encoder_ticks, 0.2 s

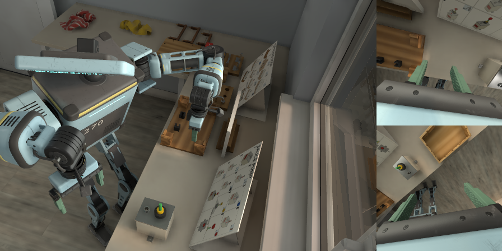R joints 0 141 39 91 136 -93 30, 450 -309 455, 0 0 -100, 0 -100 0, 110. L joints 121 58 -88 123 99 -94 92, 405 248 236, 1 -1 -100, 44 -90 1, 54. Torso joints 445. Base. Camera 935 -489 1234, -42 54 -72, 74 67 7
2046,3654,2494,3083,3600,986,2392,110,3423,2703,1044,3452,3170,974,3097,54,445,0,0,2048

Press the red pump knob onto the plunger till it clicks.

2044,3654,2494,3085,3599,987,2393,110,3418,2840,1032,3507,3157,972,3014,54,446,0,0,2048
